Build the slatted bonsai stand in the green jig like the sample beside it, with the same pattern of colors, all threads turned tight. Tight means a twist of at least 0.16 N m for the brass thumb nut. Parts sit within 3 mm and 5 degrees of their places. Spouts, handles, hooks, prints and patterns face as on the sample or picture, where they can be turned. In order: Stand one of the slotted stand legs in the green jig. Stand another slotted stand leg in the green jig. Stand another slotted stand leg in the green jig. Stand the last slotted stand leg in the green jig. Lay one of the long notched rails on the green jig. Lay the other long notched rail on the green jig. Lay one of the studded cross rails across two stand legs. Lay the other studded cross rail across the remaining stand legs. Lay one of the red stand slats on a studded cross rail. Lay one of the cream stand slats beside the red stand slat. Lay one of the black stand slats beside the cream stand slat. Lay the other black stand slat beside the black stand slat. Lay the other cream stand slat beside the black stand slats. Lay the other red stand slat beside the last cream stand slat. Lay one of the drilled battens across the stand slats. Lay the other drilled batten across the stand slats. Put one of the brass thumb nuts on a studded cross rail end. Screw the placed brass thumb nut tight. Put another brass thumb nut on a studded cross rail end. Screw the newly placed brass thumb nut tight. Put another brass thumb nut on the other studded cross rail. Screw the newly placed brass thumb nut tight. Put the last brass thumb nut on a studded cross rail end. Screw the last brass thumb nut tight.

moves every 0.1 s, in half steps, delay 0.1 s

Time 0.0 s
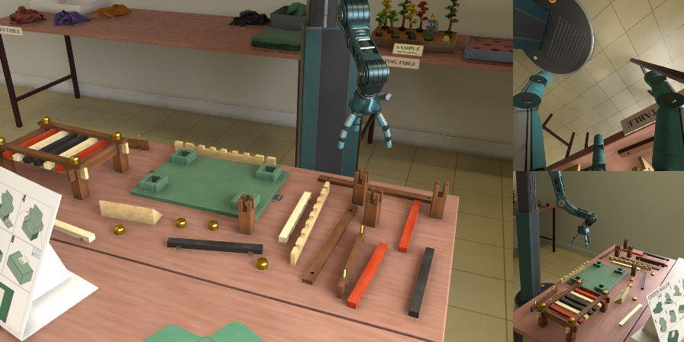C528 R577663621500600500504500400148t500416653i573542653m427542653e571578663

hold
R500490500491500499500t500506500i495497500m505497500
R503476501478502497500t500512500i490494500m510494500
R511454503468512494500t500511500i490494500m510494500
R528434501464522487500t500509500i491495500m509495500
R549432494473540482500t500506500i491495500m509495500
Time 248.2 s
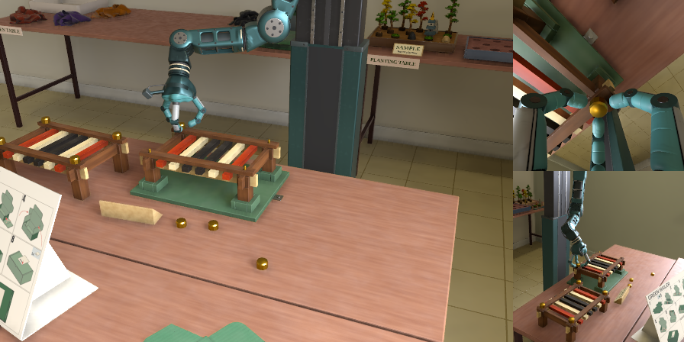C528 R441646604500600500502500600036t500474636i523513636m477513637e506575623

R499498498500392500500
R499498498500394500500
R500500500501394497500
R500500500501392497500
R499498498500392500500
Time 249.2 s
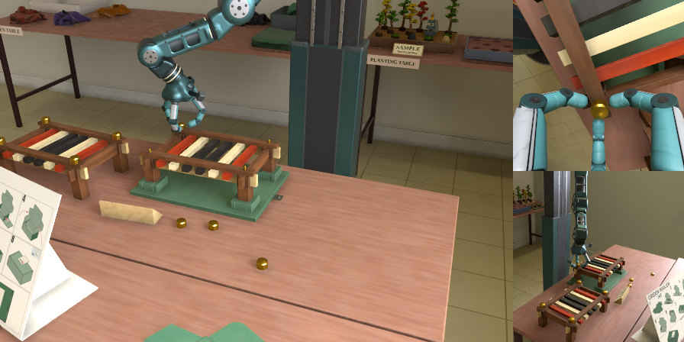C528 R441646603500600500409500458036t500474636i523513636m477513637e483561610

R500500500500394500500
R502500499500394500500
R502500499501392502500
R502500499501392502500
R503500501500394500500
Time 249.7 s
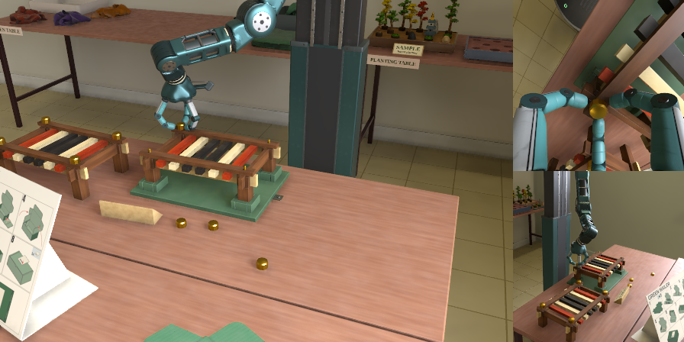C528 R440646603500600499498499400036t500474636i523513636m477513637e501572610

R503500501500394500500
R500500500501392502500
R500500500501392502500
R503500501500392500500
R503500501500398500500
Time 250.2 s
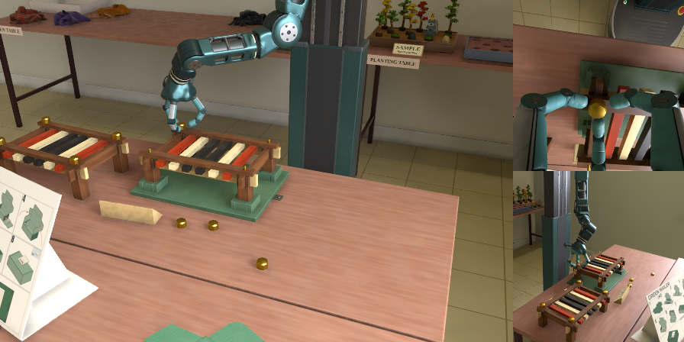C528 R441646603501600500578500437036t500474636i523513636m477513637e515578615

R500500500499406503500
R498500501499418503500
R499500503500450500500
R499500503500482500500
hold
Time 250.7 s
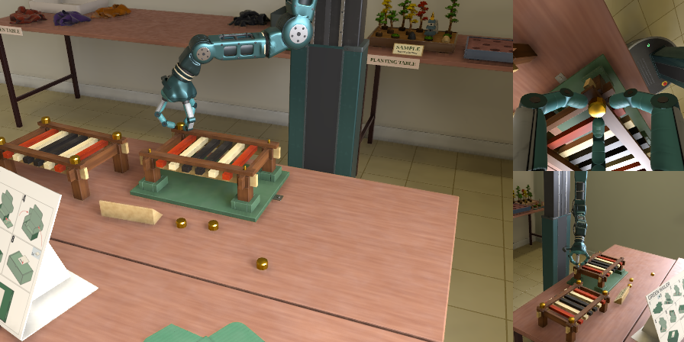C528 R441646603500600500600500509036t500474636i523513636m477513637e522579620

hold
R502500499500504500500t500503500i498499500m503498500
R502500499500506500500t500505500i496498500m505497500
R500500500500506500500
R500500500500512500500t500504500i496498500m505497500
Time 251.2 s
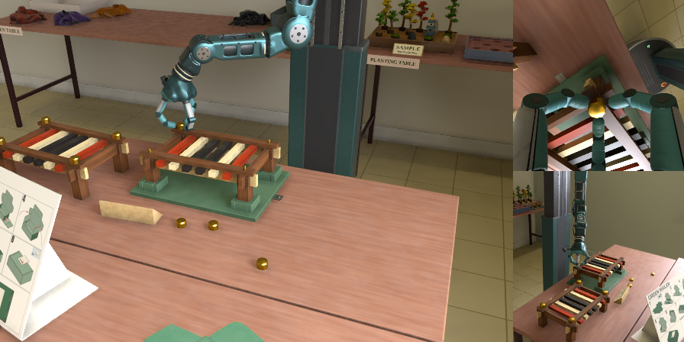C528 R441646604500600500600500508030t500477636i521512636m480511637e522579620

R500500500500542500500t500498500i496498501m505497500
R502500499500572500500i496498501m505497500
R500500500502590499500i496498500m500500499
R498500501500600500500i495497500
R497500499500606500500i495497500
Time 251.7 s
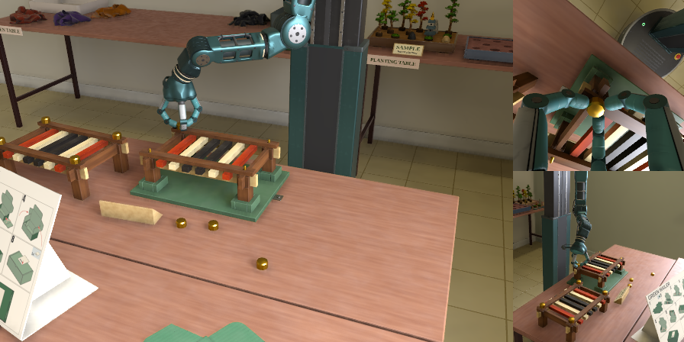C528 R441646604500600500588500453024t500475637i515509637m484509637e517578616

R497500499500608500500t500502499i499500499m502499499
R496500499500608500500t500511495i489494491m513493492
R496500499500608500500t500518489i480489481m522487482
R498500501499606498500t500521486i475486475m527485475
R498498501499608498500
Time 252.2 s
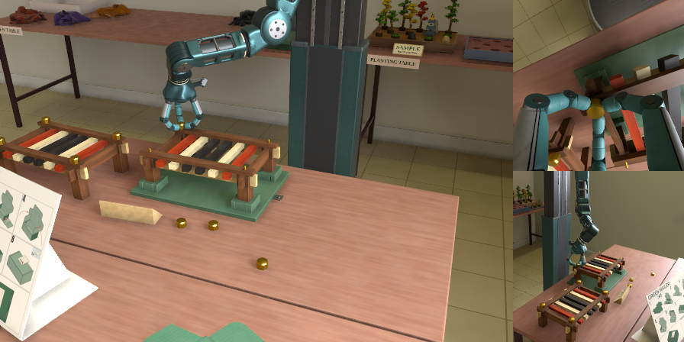C528 R441646603499600500508500400020t500478636i513507636m484509636e500571609

R501498502499608498500
R501500502499608498500
R501500502499592498500t500520484
R503500503499564498500t500521484i477487477m527485474
R501500502500472500500
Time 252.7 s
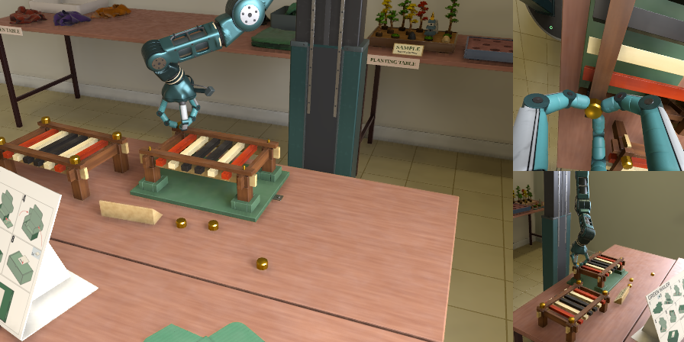C528 R440646603499600501432500427020t500477637i511506635m484509637e487564608

Rt500523483i480489480
hold
hold
hold
R501502504497524499500t500523482i480489481
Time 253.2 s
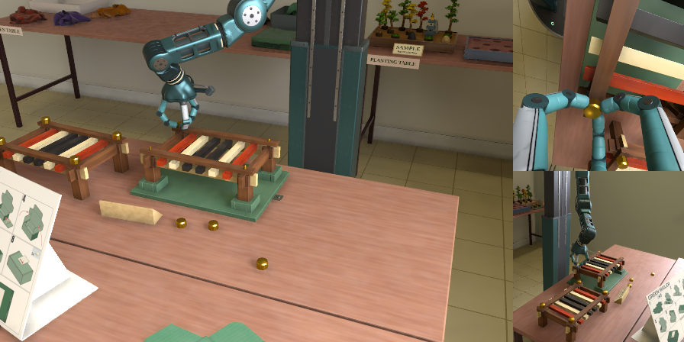C528 R440646603498600501441500419019t500476637i510506635m484509637e489565608

R501502504497552499500
R501502504497564499500
R502504506497566499500t500524481i483490483m526484474
R504504505497566499500t500525479i484490485m525484474
R506504504497566499500i486491487m525484474
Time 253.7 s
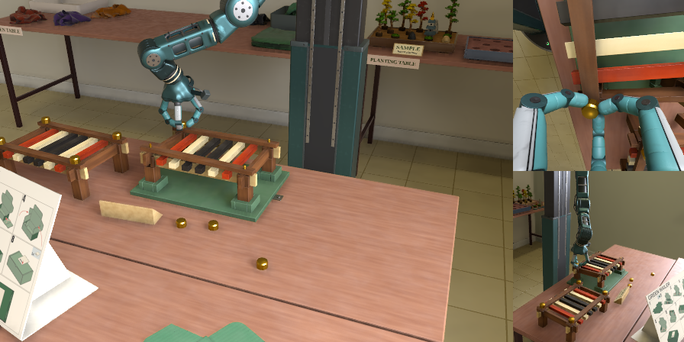C528 R439646603498600501411499455018t500474639i507504633m485509636e482560610

R508504504497566499500i487492489m525484474
R510506505497564499500i489493490m525483474
R512506504497542499500i491493492m524484474
R515508501497520499500i491493493m522484475
R517508501t500528479i492493494m521484475
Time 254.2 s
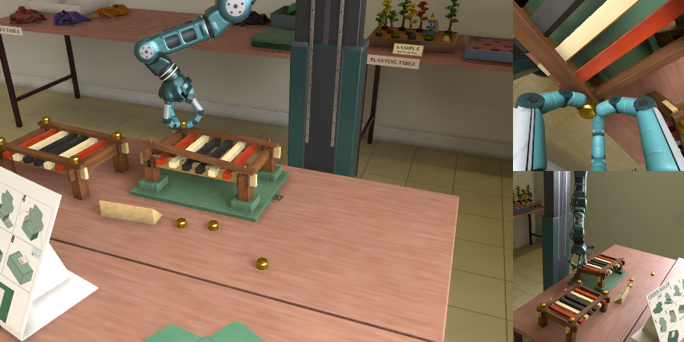C528 R438646603499600501400499498016t500472638i505503632m487508637e481559613

Ri492493494m521483475
Rt500528478i493493494m521483474
R504498499500500500500i493493495m521483474
Ri494493495m521482473
Rt500528477i494493496m521482473
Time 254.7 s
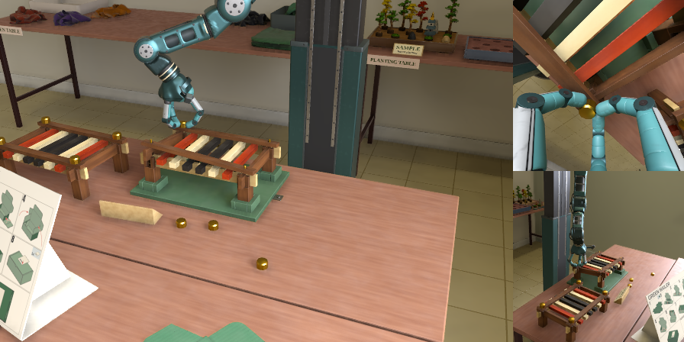C528 R438645603500600501400500499016t500472638i505503632m487508637e480558613

Ri495493496m521482473
R503498501500500500500i495493497m521482473
Rt500528476i496493497m521482473
R502500499i497493498m520481473
Ri497493499m520481473
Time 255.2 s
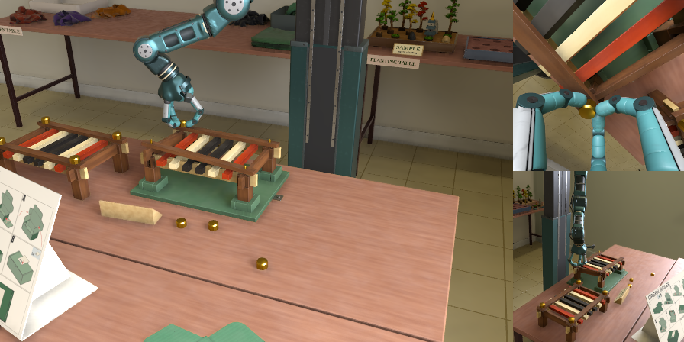C528 R438645603500600502400500499016t500472638i505503632m487508637e479558613

R503498501500500500500i498494500m520481473
Rt500528475i499494499m520481472
Ri499494499m520481472
Ri499494499m520480473
Ri499494500m520480473
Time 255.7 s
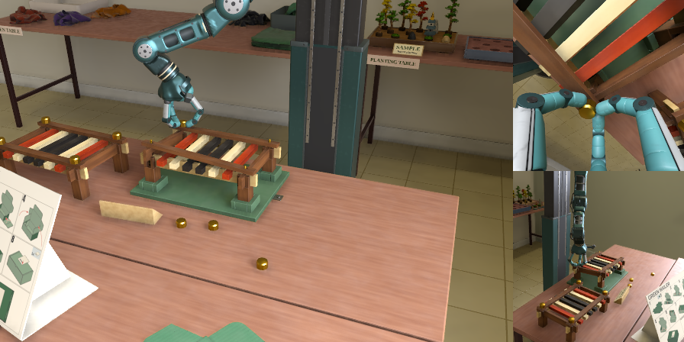C528 R439645603500600503400500499016t500472638i505503633m487508637e479558612

Rt500518488i500497500m514489486
Rt500502499i500499500m502498499
Rt500499501i501500499m499500500
Rt500499502i502501499m498501500
Rt500498504i503501500m498501500
Ri502501500
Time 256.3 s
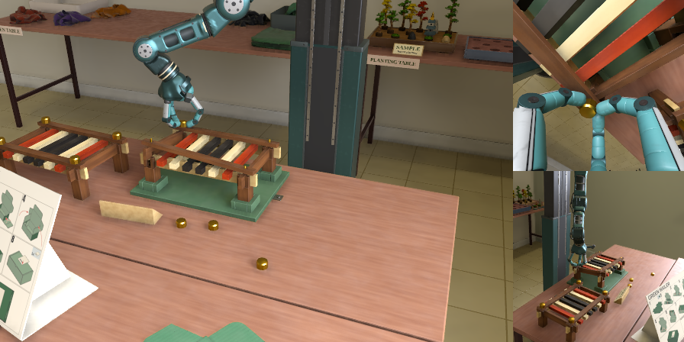C528 R439645603500600503400500499020t500470641i506504634m485509637e479558613

hold
Rt500501499m499500499
Rt500502498
Rt500502497
Rt500502496
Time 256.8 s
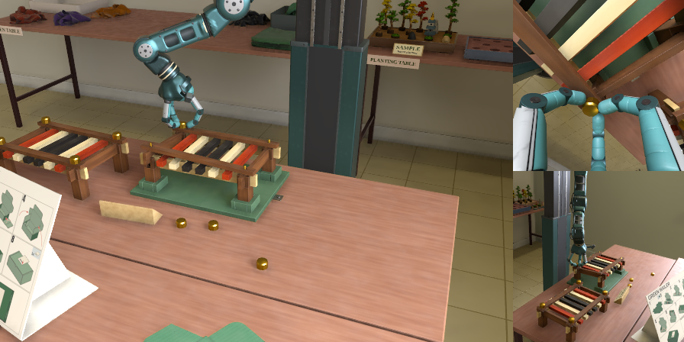C528 R439645603500600502400500499021t500471641i508505634m484509636e479558613

hold
hold
Rt500501498
Ri499499498
R500500500t500501499
hold
Rt500501500i498499499
Rm501500500
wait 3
R504498501497532503500m501499500
R511498503497562503500
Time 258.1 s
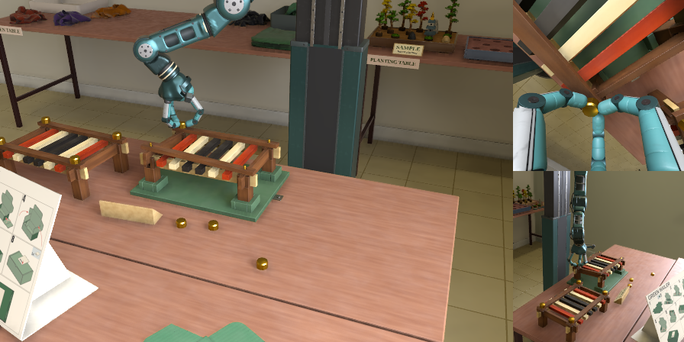C528 R439645603499600501400499508019t500473637i507504633m483510637e481560614

R514494504497572499500
R511486503497574497500t500501498
R510482499497578497500t500502498m504498498
R508480497499578498500t500503498i499500500
R504486499500554500500t500501500i505503502m498501499
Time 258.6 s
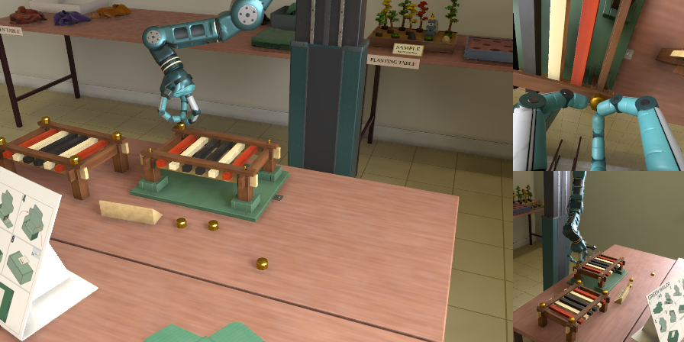C528 R440641603501600500425500566017t500475635i506504633m484509637e489566619

R500494500498522501500t500500501i511506503m492504500
Rt500499502i515509503
R498500501500500500500t500498501i512507502
hold
hold
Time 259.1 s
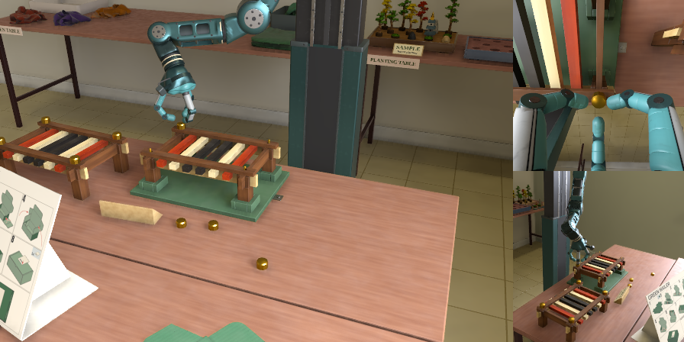C528 R440640603501600500437501577035t500474636i521512636m477513637e494569621

R502490499t500501500m501500499
R500482500t500499500i502501500m499501499
R500488500m499501500
hold
R500500500
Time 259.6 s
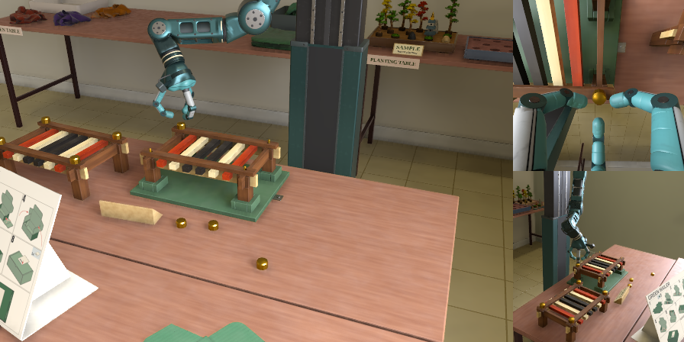C528 R440638603500600500437501577037t500473636i524514636m477513636e494570621

hold
B501500500
B508500500
B522500500
B537500500
B548500500
